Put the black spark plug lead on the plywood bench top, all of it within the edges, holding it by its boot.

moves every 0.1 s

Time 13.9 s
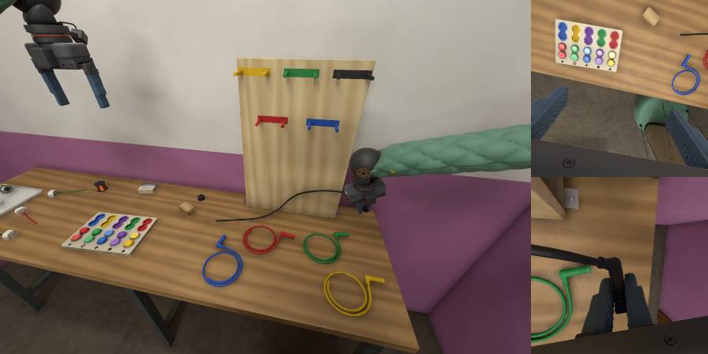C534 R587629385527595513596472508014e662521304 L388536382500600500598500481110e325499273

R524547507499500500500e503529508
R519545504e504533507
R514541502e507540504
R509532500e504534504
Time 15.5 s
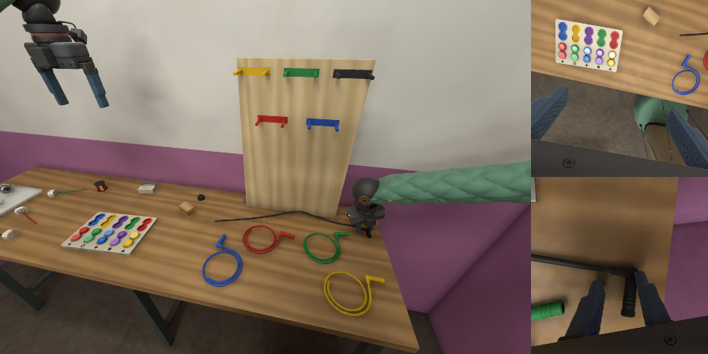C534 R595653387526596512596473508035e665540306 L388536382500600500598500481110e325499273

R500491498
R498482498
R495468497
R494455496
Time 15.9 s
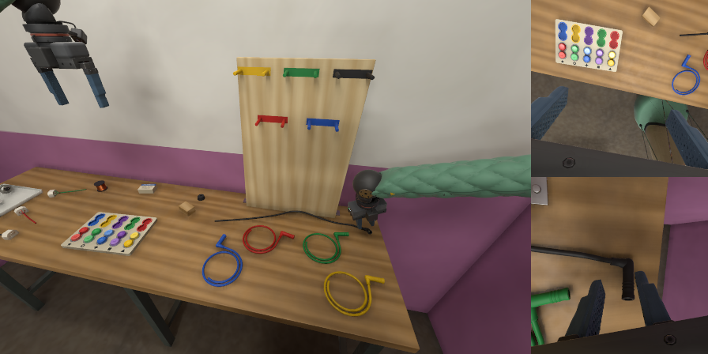C534 R593643386526596513596473508035e665537305 L388536382500600500598500481110e325499273

R493448495e499476495
R493449495e498477496
R495461496e497483498
R497475497e497491500
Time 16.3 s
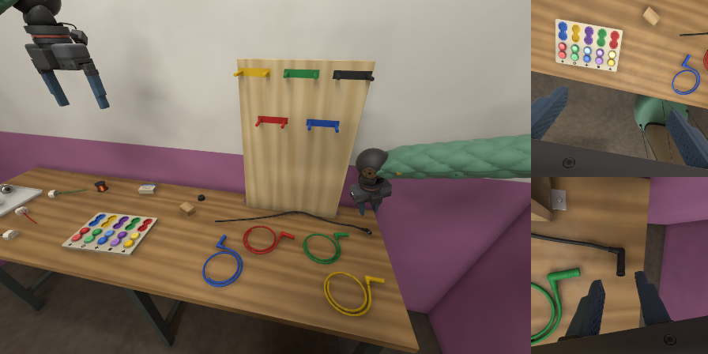C534 R591626385526596513596473508035e666527301 L388536382500600500598500481110e325499273

R499488499e496495503
Re496499505
R501499499
hold
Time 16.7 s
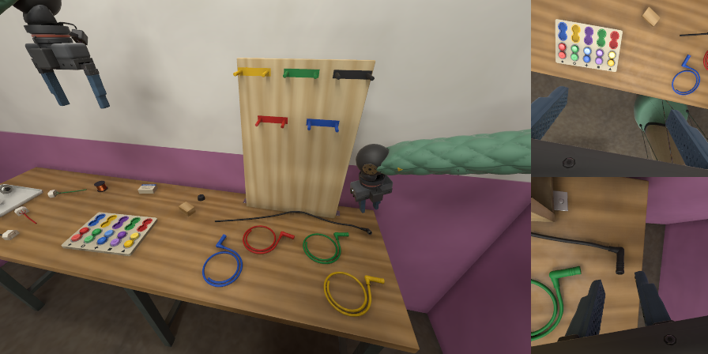C534 R591624385526596512596473508035e666526301 L388536382500600500598500481110e325499273

hold
hold
hold
hold
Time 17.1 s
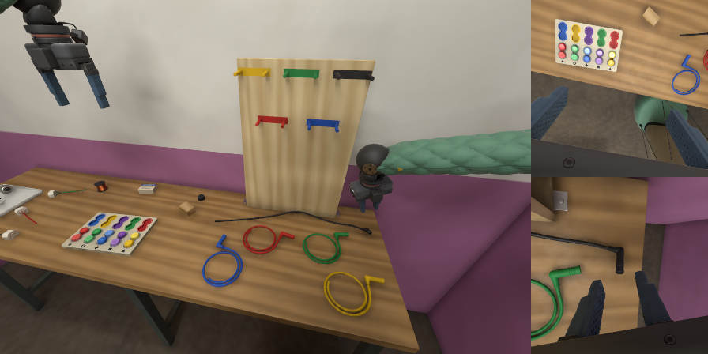C534 R591624385526596513596473508035e666526301 L388536382500600500598500481110e325499273

hold
hold
hold
hold
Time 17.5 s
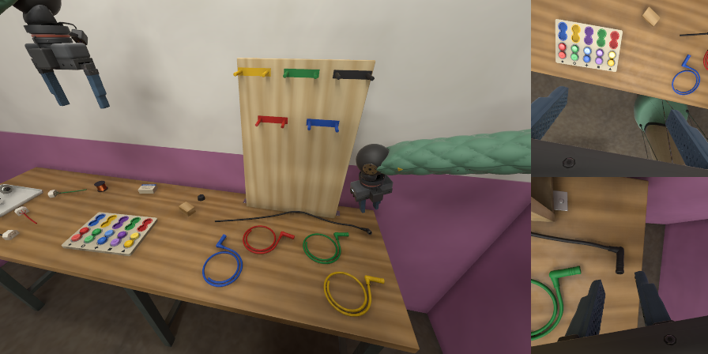C534 R591624385526596513596473508035e666526301 L388536382500600500598500481110e325499273

done
